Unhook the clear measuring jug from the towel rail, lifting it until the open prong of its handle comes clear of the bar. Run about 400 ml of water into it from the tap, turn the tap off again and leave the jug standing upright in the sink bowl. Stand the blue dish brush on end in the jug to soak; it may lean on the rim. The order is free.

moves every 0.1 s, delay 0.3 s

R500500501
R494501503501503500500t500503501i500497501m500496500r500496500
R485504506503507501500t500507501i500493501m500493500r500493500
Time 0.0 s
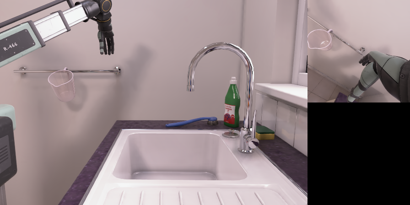C511 R439498574500600500503500600096t515488623i521606624m504606625r487607622e425458532

R473507510506512502500t500510501i500490501m500490500r500490500
R465510513509516503500t500511500i500490500m500489500r500490500
R460511516510519503500t500510500i500490500m500489500r500490500
R458512516510520503500t500510500i500490500m500489500r500490500
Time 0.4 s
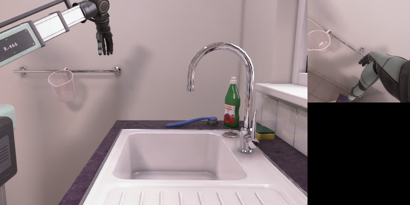C511 R436498575499600502508498600092t515493624i521600626m504601625r487601622e423459532

R457512517510521503500t500511500i500490500m500490500r500489500
R457512516511520502500t500511500i500490500m500489500r500489500
R456512516511520502500t500511500i500489500m500489500r500489500
R456512516511520503500t500505500i500497500m500498500r500495500
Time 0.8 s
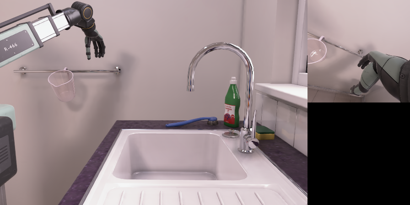C511 R422502581497599514530488594066t515506624i521587626m504587625r488588622e406466530

R456513517511520503500t501518497i500490498m500495499r500496500
R457513517510520503500t500499500i500498500m500498500
R457513517510520503500t500499500
R457512517510520503500
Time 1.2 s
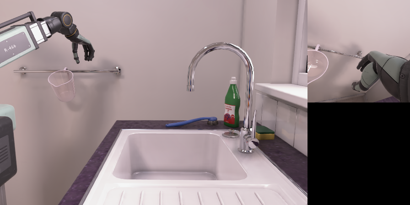C511 R407507587499596527553478582045t515517624i521577626m504578625r488577622e387474529

R456513517511520503500
R456512517511520503500
R457513517511520504500
R457513517510521504500
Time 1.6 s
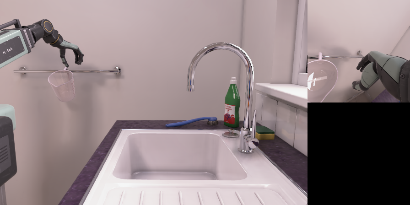C511 R391511593504593538572471563040t515519624i521574626m504575625r488575622e368482531

R457512517511521503500
R456512518511520503500
R456512518511520503500
R457513518510520504500
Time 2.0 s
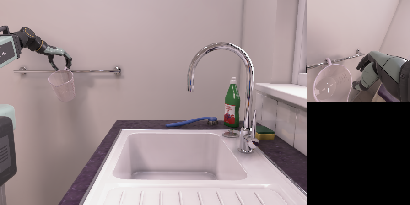C511 R376516599512587547586468539040t515519624i521574626m504575625r488575622e350488537

R460511516509519503500
R466510514508516503500
R476507510505511502500
R488504506
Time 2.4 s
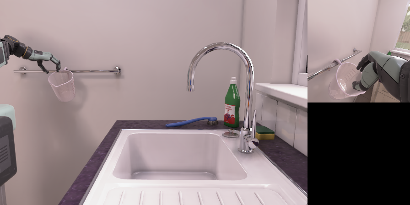C511 R361520605522581555594467512040t515519624i521574626m504575625r488575622e332494546

hold
hold
hold
hold
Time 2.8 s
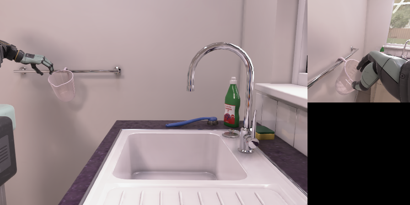C511 R353522608527578556595469498040t515519624i521574626m504575625r488575622e321497554

hold
R502499501
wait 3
R502508507t500501500i500497500m500498500r500498500
R504516513t500504500i500494500m500495500r500495500
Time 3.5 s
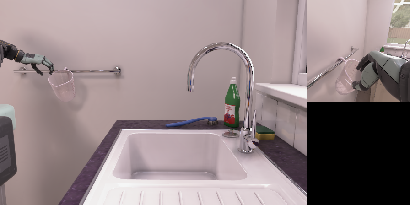C511 R353522608527578556595469498040t515519624i521574626m504575625r488575622e321497554

R506524518m500495500r500495500
R506525519t500504500i500494500m500495500r500495500
R505524518t500503500i500494500m500495500r500495500
R505521516t500503500i500494500m500495500r500495500
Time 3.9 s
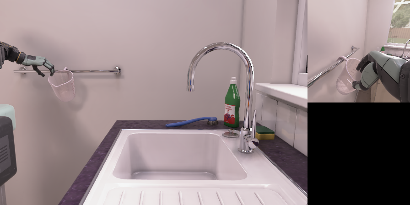C511 R354526611527578556595469498035t515521624i521570626m504571625r488572622e321499555

R504513510t500503500i500494500m500495500r500495500
R502506505t500504500i500494500m500495500r500495500
Rt500504500i500494500m500495500r500495500
Rt500504500i500494500m500495500r500495500
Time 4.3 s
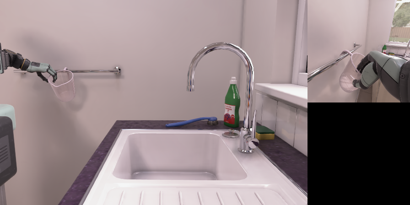C511 R356534617527578556595469498024t515525624i521563626m504565625r488566622e322505561

Rt500504500i500494500m500495500r500495500
Rt500504500i500494499m500495500r500495500
Rt500504500m500495500r500494500
Rt499504500m500495500r500494500
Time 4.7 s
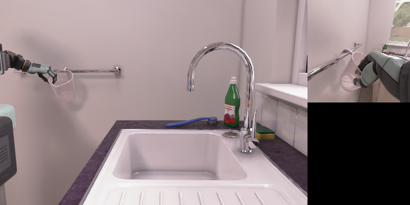C511 R356535618527578556595469498013t515529624i521556626m504559625r488559622e322507563

Rt500506499i500496499m500498499r500494500
Rt502520493i499488495m500496497r500495500
Rt504533484i498480490m501492495
Rt505536481i498477488m501492495r501493496
